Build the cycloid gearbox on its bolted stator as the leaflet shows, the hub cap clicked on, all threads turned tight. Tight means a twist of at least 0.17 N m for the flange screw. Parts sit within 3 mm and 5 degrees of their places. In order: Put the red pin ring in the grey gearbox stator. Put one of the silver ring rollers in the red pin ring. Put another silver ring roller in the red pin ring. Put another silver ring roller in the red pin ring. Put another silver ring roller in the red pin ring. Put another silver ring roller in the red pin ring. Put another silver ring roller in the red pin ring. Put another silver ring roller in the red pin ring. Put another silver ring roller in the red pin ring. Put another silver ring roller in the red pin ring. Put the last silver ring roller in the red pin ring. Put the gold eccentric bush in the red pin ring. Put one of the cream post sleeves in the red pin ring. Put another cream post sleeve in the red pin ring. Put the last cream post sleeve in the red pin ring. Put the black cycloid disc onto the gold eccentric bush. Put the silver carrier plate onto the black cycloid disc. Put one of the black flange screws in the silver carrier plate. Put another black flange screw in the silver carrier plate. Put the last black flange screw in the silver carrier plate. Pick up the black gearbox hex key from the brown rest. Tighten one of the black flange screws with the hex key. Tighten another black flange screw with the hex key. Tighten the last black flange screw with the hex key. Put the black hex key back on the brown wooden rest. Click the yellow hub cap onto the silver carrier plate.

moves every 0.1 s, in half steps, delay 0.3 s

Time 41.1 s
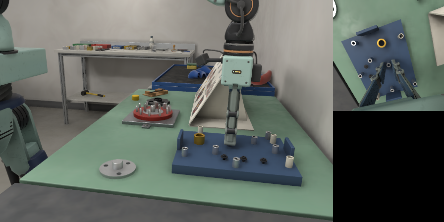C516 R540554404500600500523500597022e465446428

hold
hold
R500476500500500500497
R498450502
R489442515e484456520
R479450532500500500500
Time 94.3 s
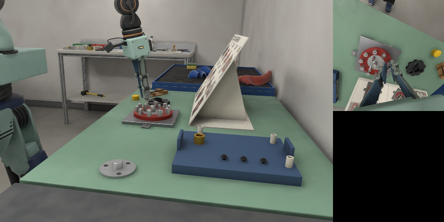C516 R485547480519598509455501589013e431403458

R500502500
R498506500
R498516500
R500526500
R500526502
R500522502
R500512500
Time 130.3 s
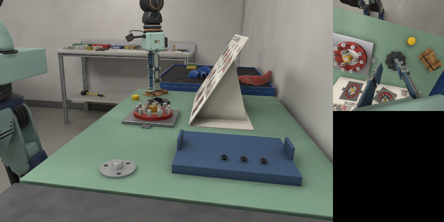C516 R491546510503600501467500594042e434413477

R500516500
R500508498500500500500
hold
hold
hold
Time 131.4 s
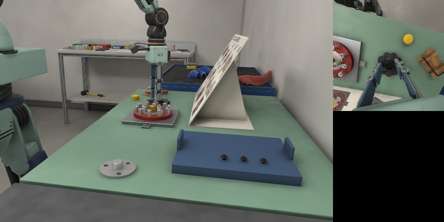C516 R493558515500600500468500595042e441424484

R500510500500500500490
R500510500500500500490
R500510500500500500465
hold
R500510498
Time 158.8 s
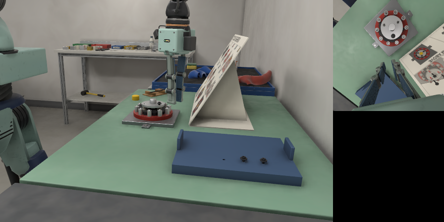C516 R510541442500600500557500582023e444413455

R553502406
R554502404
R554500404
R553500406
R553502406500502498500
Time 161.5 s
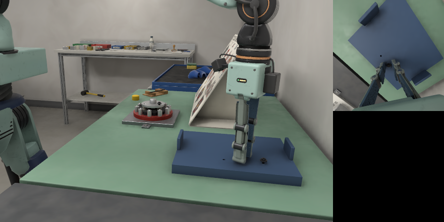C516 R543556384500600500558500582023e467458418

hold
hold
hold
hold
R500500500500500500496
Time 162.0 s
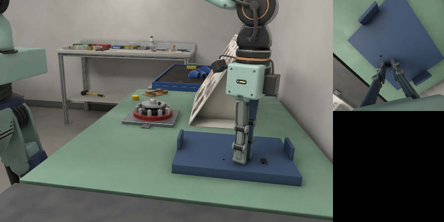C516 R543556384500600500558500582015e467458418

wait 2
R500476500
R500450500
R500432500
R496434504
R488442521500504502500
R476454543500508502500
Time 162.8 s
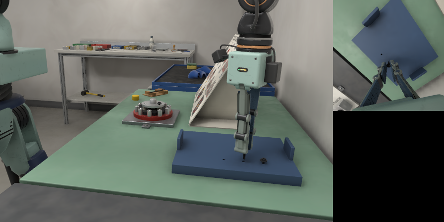C516 R543550384501600500558500582014e466454418

R465472566500514500500e480424558
R456488583500518500500
R453498591498518502500
R451500591500518502500
R451500589500518502500
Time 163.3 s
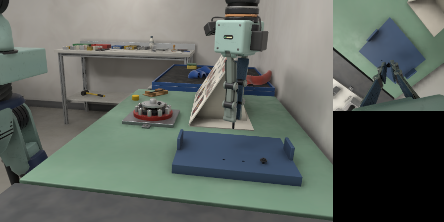C516 R537537395501600500564499576014e462438426

R451498589500518502500
R453500589500518502500
R451500589500518502500
R451500589500518502500
R451500591500518502500
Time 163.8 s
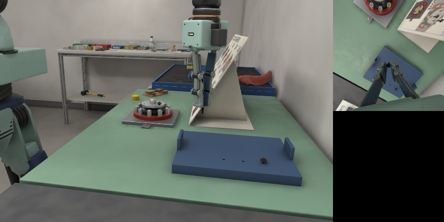C516 R525537418501600500576500565014e453422444

R453500589500518500500
R453500589500518500500
R451498589502518502500
R451500589502518502500
R453500589500518500500
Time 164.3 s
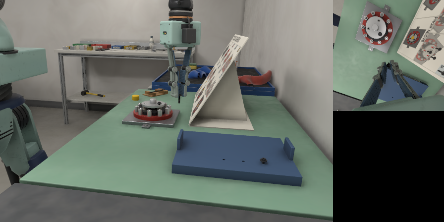C516 R510537445501600499587500549014e443413458

R453502589500518500500
R458512579500516502500
R468522558500512502500
R481526534502508502500
R491524513
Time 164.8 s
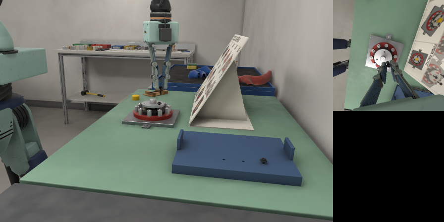C516 R496537470501600500594500533014e432408470

R498518502
R500510500
hold
R502502500
hold
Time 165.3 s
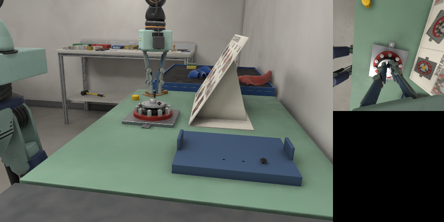C516 R493543476500600500596500529014e432410475

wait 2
R500500500
R500502502
R500508502
R500512502
R500508500500500498500
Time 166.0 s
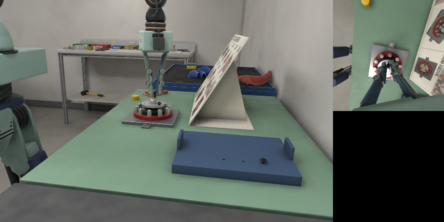C516 R493544476500600500596500529014e432410475

hold
hold
hold
R500508500
R500516500
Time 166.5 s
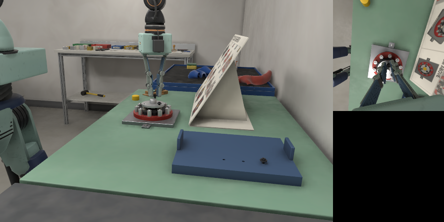C516 R493545477501600500596499529014e433411475

R500518500
R500514500500502500500
R500508500500516500500
R502502500500530500500
R502502500500542500500
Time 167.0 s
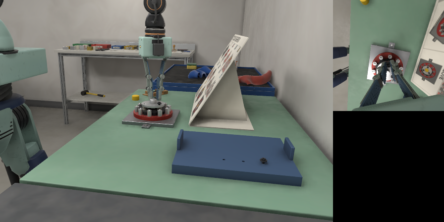C516 R493548477500600500596500529014e434412476

R502502500500548500500
R502502500500530500500
hold
R502502500500502500500
hold
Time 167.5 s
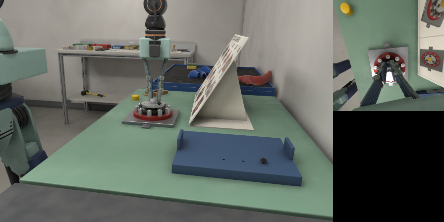C516 R493549477500600500600500499014e434414479

R502502500498500500510
R502502500498500500506
hold
R498500500
R498496500
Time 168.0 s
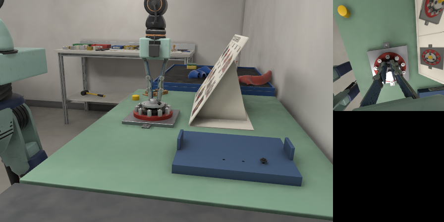C516 R493549477500600500600500494015e434414480

R501478494500496500500
R511458485500492500503
R526464459500482500500
R543480431498470500500
R554494414496464500500
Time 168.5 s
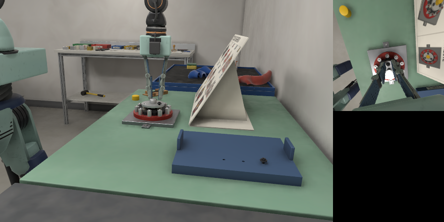C516 R494546476500600500600500496020e433413479

R553498412496462500500
R553500412496462498500
R553500412496462496500
R555500412496462496500e534520458
R555500412496462498500
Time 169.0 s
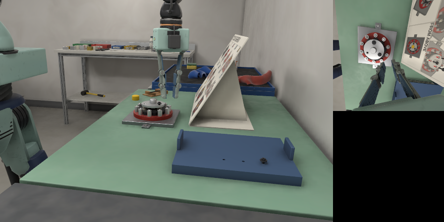C516 R506541456500600497597500526023e440413469

R555500412496462498500
R555500412496462496500
R555500412497462494500
R555500412497462494500
R555498410498462496500
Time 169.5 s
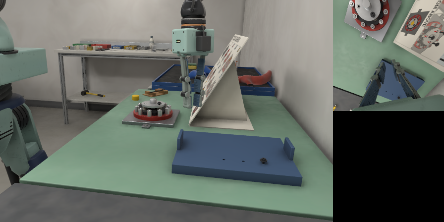C516 R522541431504600494581501559023e450419456

R553500412498462496500
R555500412497462494500
R555500412497462494500
R556500414497462494500
R554506414499462494500
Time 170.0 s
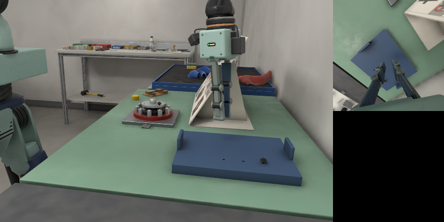C516 R537541406509599494554500584023e458428438

R545522427499470494500
R534536444500478496500
R519536472500488496500
R507530491498496496500
R502518502
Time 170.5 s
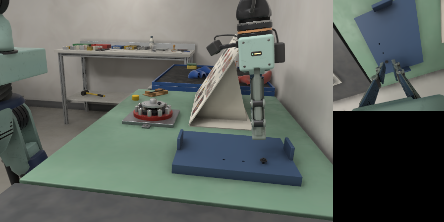C516 R551544384514599497523500597023e463445419

R502510502500500500500
hold
R500502500
hold
hold
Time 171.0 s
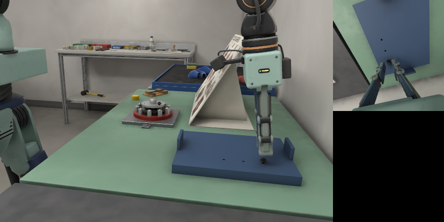C516 R553550382515599497520500598023e465453416

hold
R500514500
R498528502
R498530502
R500520502
hold
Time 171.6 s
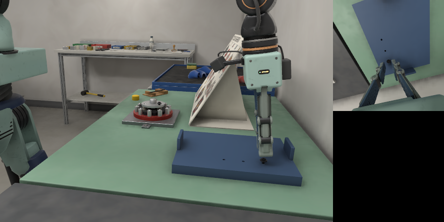C516 R552551382515599497520500598023e465454416

R500502500
R500500500500500500488
hold
hold
hold
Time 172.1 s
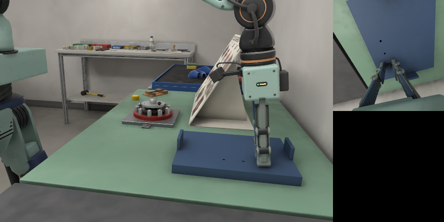C516 R552556382515599497520500598023e466456416

hold
R500500500500500500496
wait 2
R500476500
R500450500
R500432500
R496432502
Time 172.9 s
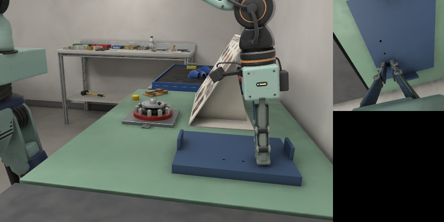C516 R552556382515599497520500598014e466456416

R484440520500494500500
R466456542500490500500
R450474563500486500500
R439490577500482502500
R434498581500480502500
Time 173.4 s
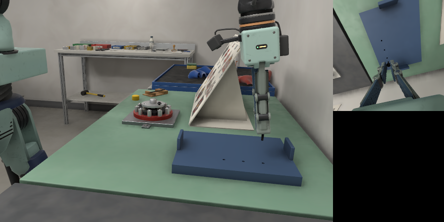C516 R550539385516599498517500599014e462444417

R434500581500480502500
R434500581500480502500
R434500581500480502500
R434500583500480502500
R434500583500480504500
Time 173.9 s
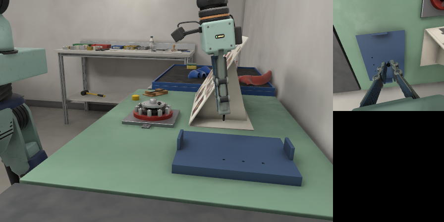C516 R535536404517599499501500600014e451422427

R436500581500482504500
R436500581502482502500
R434500579502480502500e465468532
R434500581500480502500e465472534
R434500583500482502500e465474530
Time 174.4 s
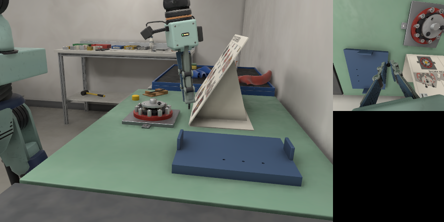C516 R515537429516599502481501598014e441409435

R434500581500482502500
R434500581500480500500
R438502579500480500500
R445510570502484502500
R456520557502486502500
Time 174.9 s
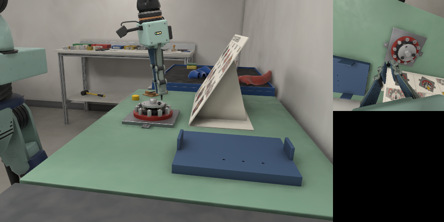C516 R498537450515599505465501594014e430401444

R473528533
R489528513500496502500
R498518502
R500508500
hold
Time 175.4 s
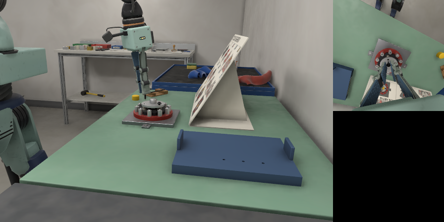C516 R484541466514599507452500588014e427399450

R500502500
hold
R500502500
hold
hold
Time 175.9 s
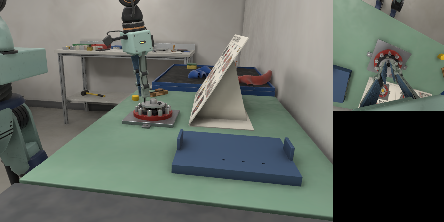C516 R484543467513599507452500588014e429400450

hold
R500500498
R500502496
R500508498
R500510500
R502508500
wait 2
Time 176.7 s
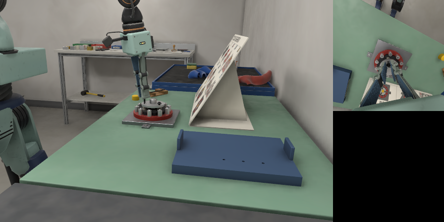C516 R484544466513599507452500588014e430401450

hold
R498508500
R498516500
R500516500
R500512500500502500500
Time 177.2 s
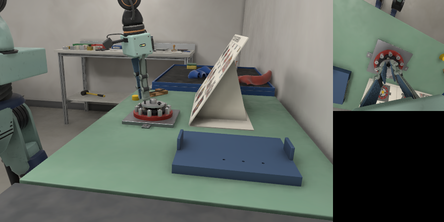C516 R485545466513599507452500588014e430401450

R500506500500516500500
R498502500500532500500
R498500500500544500500
R498500502500546500500
R498498500500530500500
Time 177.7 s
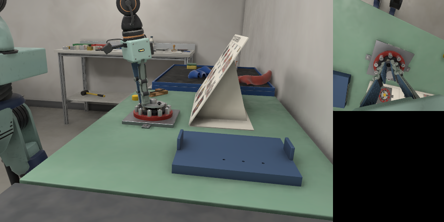C516 R485549466514599507456500590015e433403451

hold
hold
R500498500500500502510
R500498500500500502506
hold
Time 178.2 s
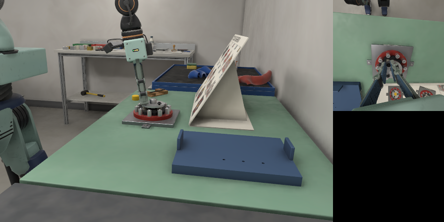C516 R484549466516599502485500599014e431403459

R500500500
R500496500
R501476506500504500500
R502458516500514500500
R504464540498534502500
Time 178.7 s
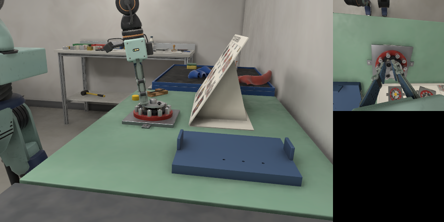C516 R484549466515599503485500599020e431403459

R507482564498554504496
R508496578498564504500
R508500580500568504500
R508500580502568504500
R508502580502570502500
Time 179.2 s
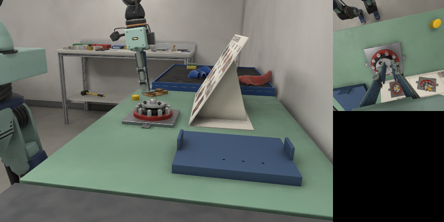C516 R485541475514599499510500600018e424402468

R508502580502570502500
R508502582502568502500
R508502580504568502500
R508502580504568502500
R508500580504568502500
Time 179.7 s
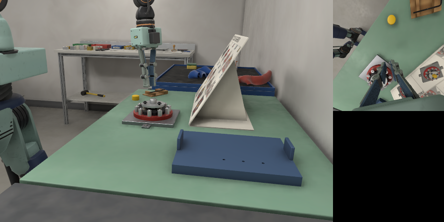C516 R487541499507600493573500568016e420411489

R508500582506568499500
R508502582506570499500
R510502579506568499500
R510502581504568498500
R508502580504568498500
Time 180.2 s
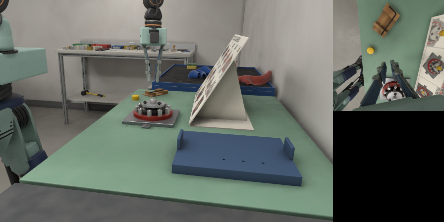C516 R490541522500600494600500509016e419422503

R508506580506570497500
R510516577506566497500
R506540560504550498500
R504560538502532498500e502556524
R504554518502518498500
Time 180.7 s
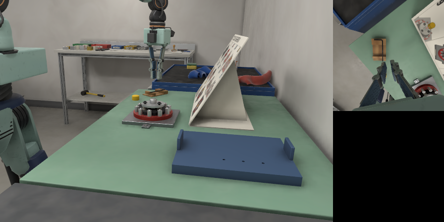C516 R492542544499600498584500446016e419435512

R501538506
R500518500
R500508498
hold
hold
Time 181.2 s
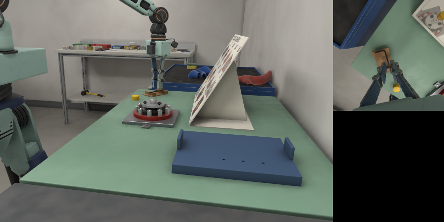C516 R493554552500600499571500429016e420448518

hold
R502510504
R505520506500502500500
R504524504
R502522502
R500520500
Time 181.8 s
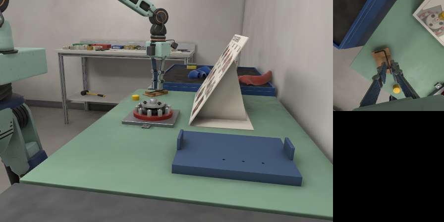C516 R493556552500600500571500430016e421449518

R500516500
R500508500
hold
R500508500500500500500
hold
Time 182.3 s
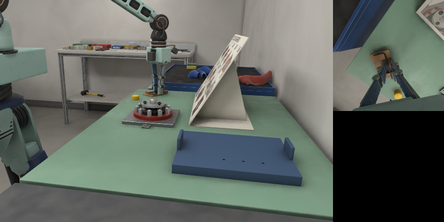C516 R493561552500600500570500429016e422453518

hold
R500502500
R500498500498500500492
R500496500500500500492
R500496500500500498485
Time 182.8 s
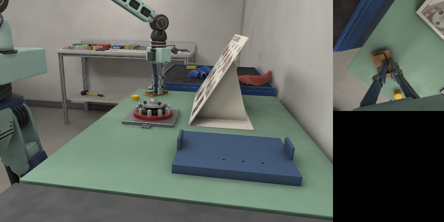C516 R493561552500600500570500429016e422452518

hold
hold
hold
hold
hold
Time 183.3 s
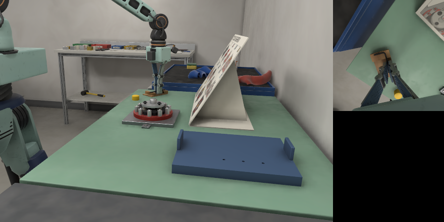C516 R493560552500600500570500429004e422452518

R500474500
R500448500
R500430500
R500430498500496502500
R501438486500476502500
R501452470498456500500
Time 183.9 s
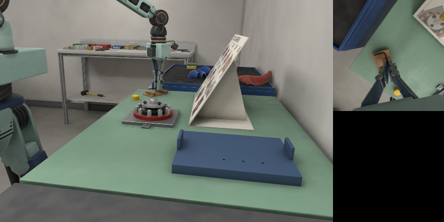C516 R493554552501600500570500429003e421448517

R500474460498442500500
R499490454500434500500e502466480
R501498452500432500500
R501500450498432500500
R501500448498430498500
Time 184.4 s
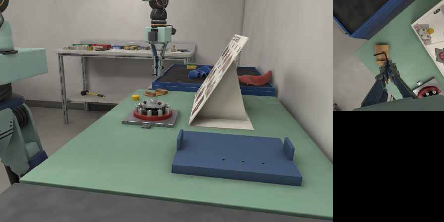C516 R493540547501600500588499453003e419436513

R501500448500430496500
R501498448501432494500
R500498444501432494500
R500500444503432494500
R500500442507432491500
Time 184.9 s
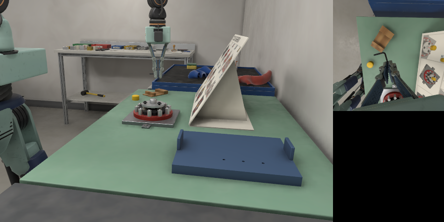C516 R494540533503600500599497517003e421426505

R502498438511434489500
R501498434513436489500
R499500434519440488500
R499500434523444488500e540468383
R501496434529454489500e541480385
